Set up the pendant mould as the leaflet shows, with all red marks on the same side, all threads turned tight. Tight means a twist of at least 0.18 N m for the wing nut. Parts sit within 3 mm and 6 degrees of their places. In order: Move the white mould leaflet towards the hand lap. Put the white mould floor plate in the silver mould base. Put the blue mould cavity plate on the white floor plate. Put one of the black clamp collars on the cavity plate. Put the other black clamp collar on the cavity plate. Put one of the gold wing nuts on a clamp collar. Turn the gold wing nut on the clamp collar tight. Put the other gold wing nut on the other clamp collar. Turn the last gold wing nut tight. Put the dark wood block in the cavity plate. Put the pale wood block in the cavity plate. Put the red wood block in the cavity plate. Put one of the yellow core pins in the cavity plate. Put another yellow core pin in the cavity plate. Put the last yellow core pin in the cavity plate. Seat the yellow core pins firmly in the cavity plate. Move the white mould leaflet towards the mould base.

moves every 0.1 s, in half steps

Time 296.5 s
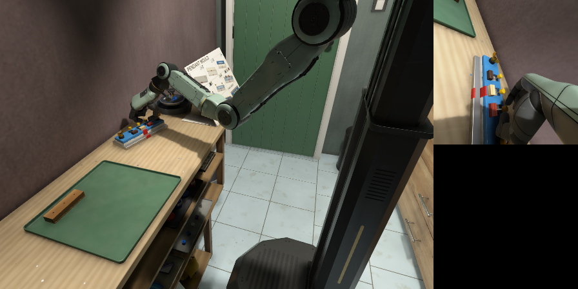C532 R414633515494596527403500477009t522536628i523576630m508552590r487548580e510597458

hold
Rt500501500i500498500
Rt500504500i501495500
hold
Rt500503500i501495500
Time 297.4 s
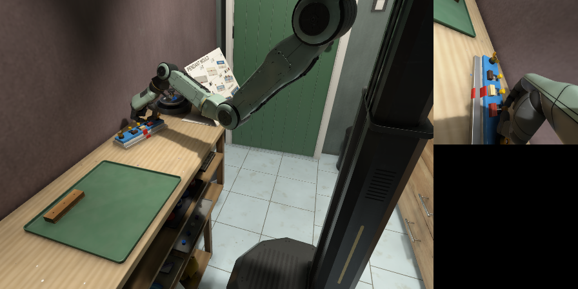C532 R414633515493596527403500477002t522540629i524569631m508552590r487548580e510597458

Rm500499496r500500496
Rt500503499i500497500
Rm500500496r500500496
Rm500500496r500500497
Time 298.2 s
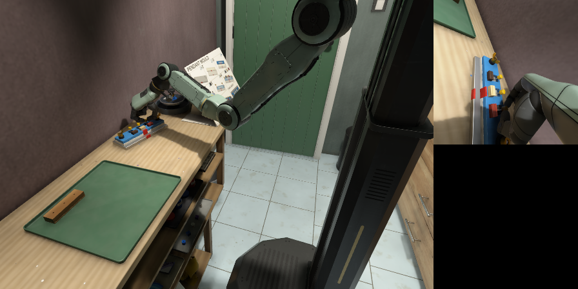C532 R414632514491596526403498477001t522540628i524568631m508553581r487550572e511598457

R503494495497500511500
hold
hold
hold
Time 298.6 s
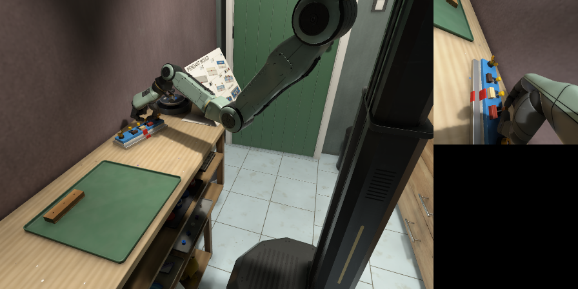C532 R414631514487596525403492477001t522540628i524568631m508553581r487550571e513600456

hold
R499502498502498499500
R501504497503496501500
R501506496504496501500
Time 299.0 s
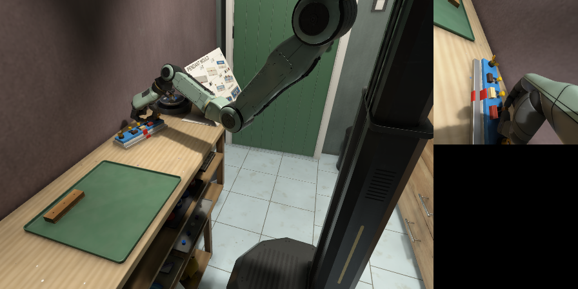C532 R414632513486596526403492475001t522540628i524568631m508553581r487550571e513600456

R500506494506498500500
R500504494504500501500
R501502497
R501502504
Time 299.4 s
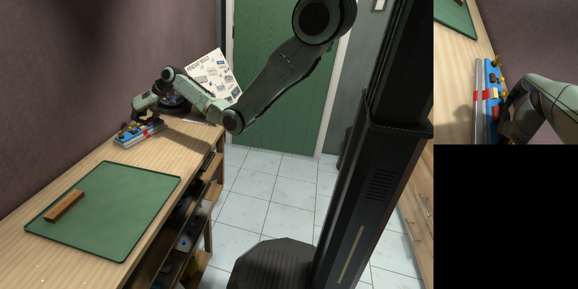C532 R414633513485595529404493474001t522541628i524568631m508553581r487550571e514601455

R500502506
hold
R499502503
hold
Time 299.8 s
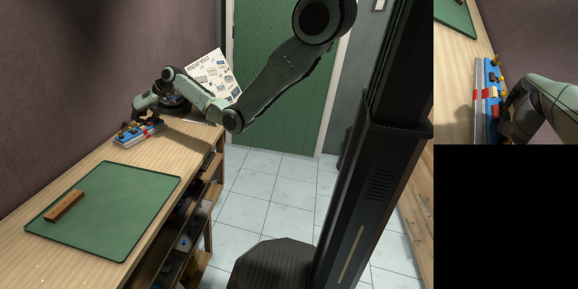C532 R414633513485595529404493474001t522541628i524568631m508553581r487550571e513601455

hold
hold
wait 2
Rt501502500
R503502501i500498499m500500501r500500501
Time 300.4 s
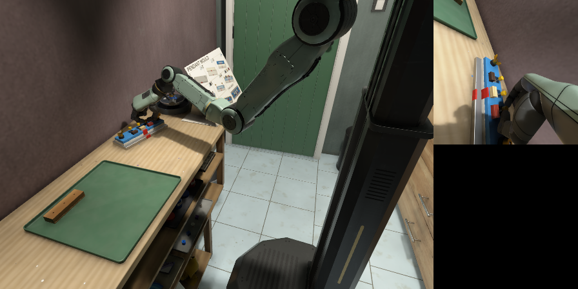C532 R414633513485595529404493474001t522541628i524568631m508553581r487550571e513601455

Rt501501500m500500502r500500502
hold
Ri500499499m500500503r500499502
Rt500501500i500499500m500500502
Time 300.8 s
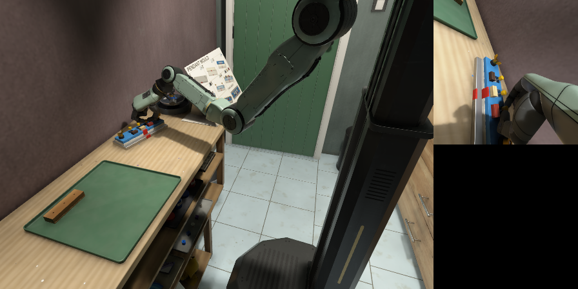C532 R414633514485595529404493474001t522540628i524568630m508553583r487549574e514601455

Rm500500499r500500499
Rt500499500i500500501
Ri500501500
Rt500499500
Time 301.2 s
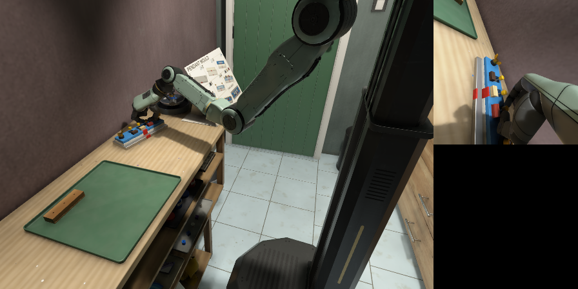C532 R414633514486595529404493474003t522539628i524569631m508553582r487549573e514601455

Rt500499500i500501499
Rt500496500i499503500
Rt500495500
Ri500503500
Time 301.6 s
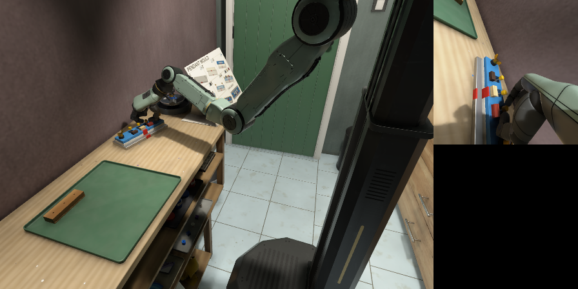C532 R414633514485595529404493474008t522535628i524572631m508553582r487549573e514601455

hold
hold
Rt501499500
hold
Rt501500500
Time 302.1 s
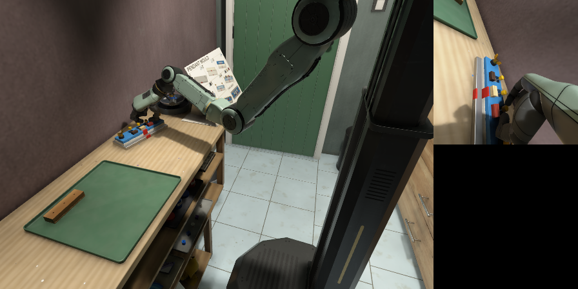C532 R414633514485595529404493474010t522534628i524573631m508553582r487549573e514601455

hold
Rt500499501i499503500m500500502r500500502
R499498498m500500505r500499504
R499494498t500498501i499503500m500500506r500499505
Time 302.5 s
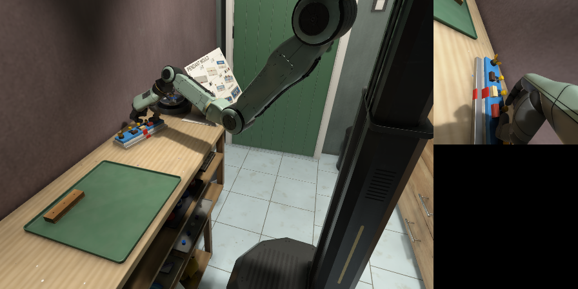C532 R414633513486595529404493474011t522534629i523576631m508552585r487549576e514601455

R500484500r500499504
R500474500t500498500i500502500r500500503
R500464500t500500499m500500502
R497460497t500502500i500500499
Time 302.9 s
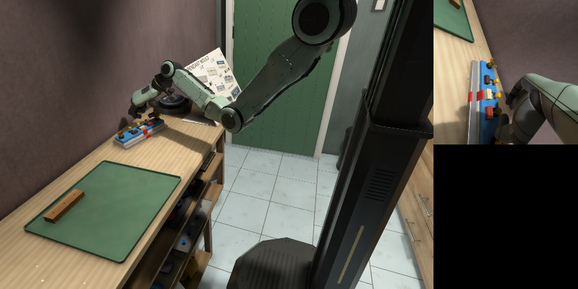C532 R414626513485595529404493474014t522533628i523578631m508552589r487548579e513600456

R483470480498502494500t500501500i500499500m500500501
R471490463496502489500m500500499r500500499
R468498460496502489500t500502500m499500500r500500501
R475500468497502492500t500501500m500500499r500500499
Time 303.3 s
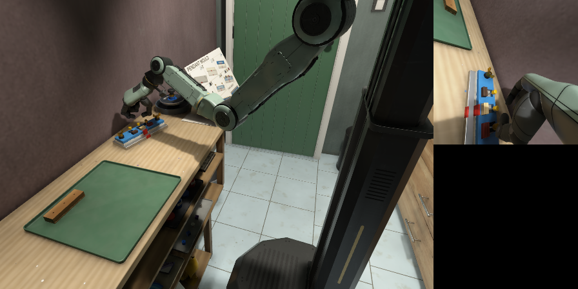C532 R409624506492596527403499476011t522534629i523577631m508552589r487548579e507597455

R486498484499502496500t500502500m500500501r500500501
hold
hold
hold
hold
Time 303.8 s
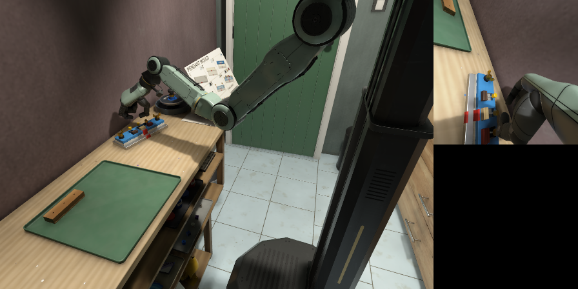C532 R408624505494596526403500477010t522536629i523577631m508552590r487548580e506596454

hold
hold
R501520502
R501538504
R501542504
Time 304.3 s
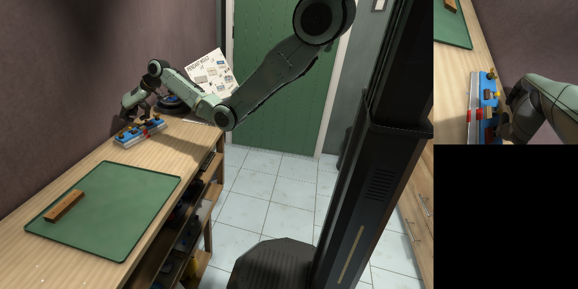C532 R408628505494596526403500477010t522536629i523577631m508552590r487548580e506597454

R499534503
R500520500
hold
hold
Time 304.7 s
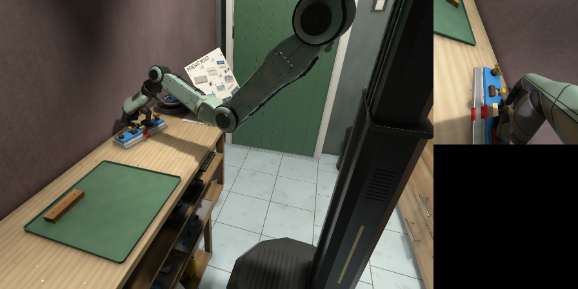C532 R408633506494596526403500477010t522536629i523577631m508552590r487548580e507598453

Ri500498500
Rt500504500i501495500
Ri501495500
Rt500504500i501495500
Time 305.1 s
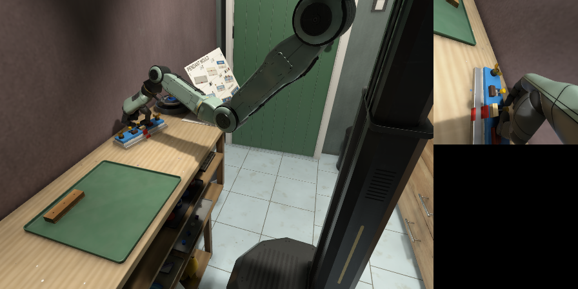C532 R408633506493596526403500477005t522539629i524572631m508552590r487548580e507598453

Ri500495500
Ri500495500
Rt500502500i500495500
Rt500500499i500499499m500500499
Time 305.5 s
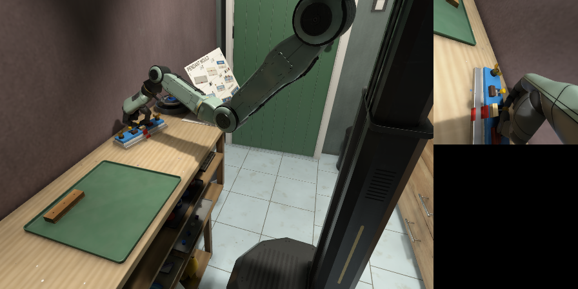C532 R408633506493596526403500477001t522540629i524568632m508552590r487548580e507598453

Rt500502498i500498498m500500497r500500497
Rm500499496r500500496
Rt501504499i501496499m500500496
Rm500500496r500500496
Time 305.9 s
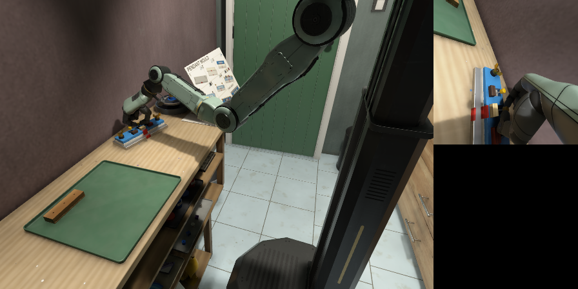C532 R408633506493596526403500477001t522540628i525568631m508552585r487548576e507598453

Rt500503499m500500496
Rm500500496r500501497
R499496498498500507500r500501498
R501492496498500513500
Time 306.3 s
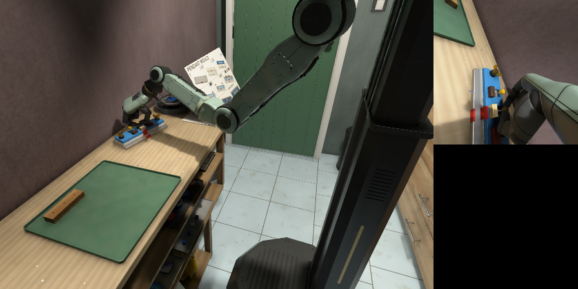C532 R408632505490596526403496477000t522540628i525568631m508552581r487549572e508598453

R501492496497500511500
hold
hold
hold
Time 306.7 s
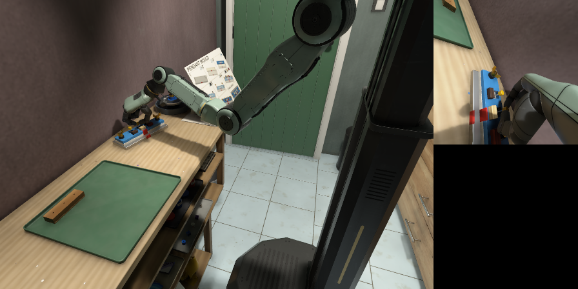C532 R407631505487596525403493477000t522541628i525568631m508552581r487550572e510600453

hold
R501502497503496501500
R501506497504494501500
R501506496504498501500
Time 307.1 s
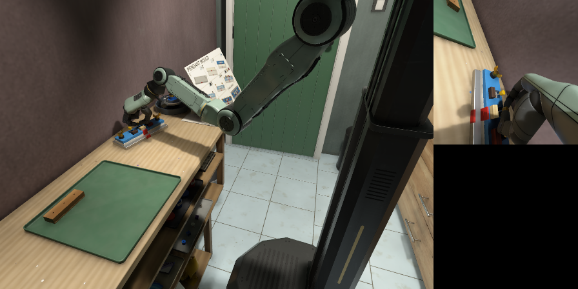C532 R407632505486595527404493474000t522541628i525568631m508552581r487550572e510600452

R500504494506500500500
R500504494
hold
R501502504
